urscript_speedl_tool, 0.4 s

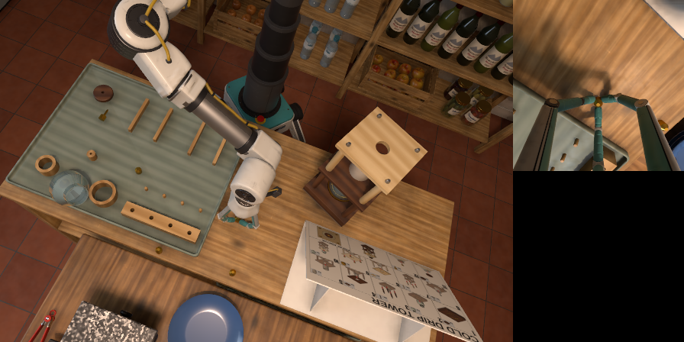R 98 1022 287, -1 100 0, -22 0 -98, 14, tips 0 -14 200, 12 6 199, -12 6 200. Base. Camera 1037, 13 91 39, 99 -15 0

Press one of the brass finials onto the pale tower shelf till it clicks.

speedl(in_tool([0.000, 0.001, -0.021, 0.00, 0.00, 0.00]), a=5)
rq_move(255)
set_thumb([0.000, 0.000, 0.000])
set_index([0.000, 0.000, 0.000])
set_middle([0.000, 0.000, 0.000])
set_base([0.000, 0.000, 0.000])
